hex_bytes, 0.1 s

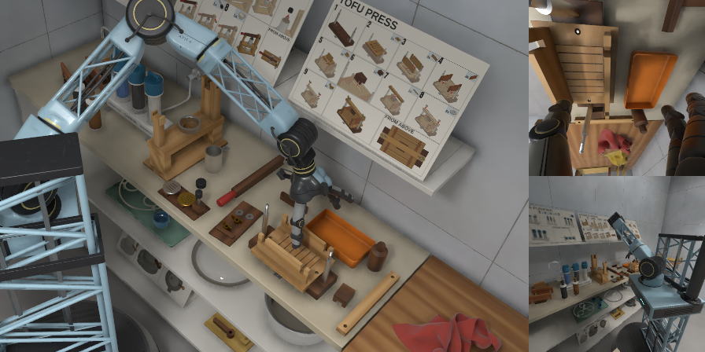R 260 1279 1135, 31 94 -15, 66 -9 75, 152, tips 0 -90 177, 30 115 165, 0 89 179, -30 116 164. Camera 1422, 6 70 71, 100 -9 0

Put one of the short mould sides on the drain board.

8208017E57FB8027F2000800800800800800800800800800800800800
